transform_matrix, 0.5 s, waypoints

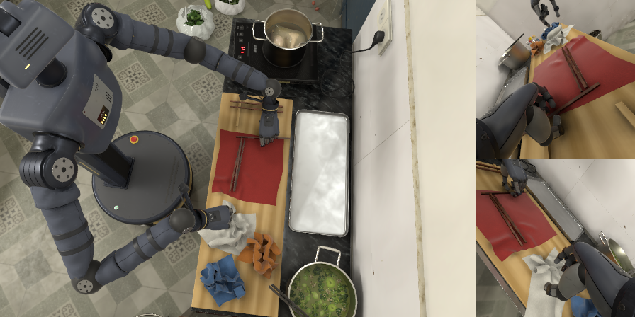R 502 -237 852, 0 0 -100, 93 38 0, 28, tips 15 16 124, 15 77 125, 7 43 74, -10 41 66, -22 39 60. L 617 110 758, 1 -9 -100, -11 99 -9, 8, tips 17 -31 106, 18 -63 108, 7 -44 74, -10 -41 66, -22 -39 59. Base. Camera 577 -389 2007, -4 30 -95, 99 14 1
right matrix: -0.376 0.927 0.000 0.502 0.927 0.376 0.002 -0.237 0.002 0.001 -1.000 0.852; gripper: 0.028; thumb: 0.015 0.016 0.124; index: 0.015 0.077 0.125; middle: 0.007 0.043 0.074; ring: -0.010 0.041 0.066; little: -0.022 0.039 0.060
left matrix: -0.994 -0.111 0.012 0.617 -0.112 0.990 -0.089 0.110 -0.002 -0.090 -0.996 0.758; gripper: 0.008; thumb: 0.017 -0.031 0.106; index: 0.018 -0.063 0.108; middle: 0.007 -0.044 0.074; ring: -0.010 -0.041 0.066; little: -0.022 -0.039 0.059
base: 0.000 0.000 0.000

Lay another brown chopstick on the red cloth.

right matrix: -0.376 0.927 -0.001 0.502 0.927 0.376 0.002 -0.237 0.002 -0.001 -1.000 0.852; ring: -0.010 0.041 0.065; little: -0.021 0.039 0.059
left gripper: 0.000; thumb: 0.017 -0.035 0.106; index: 0.019 -0.055 0.108; middle: 0.007 -0.044 0.073; little: -0.021 -0.039 0.059
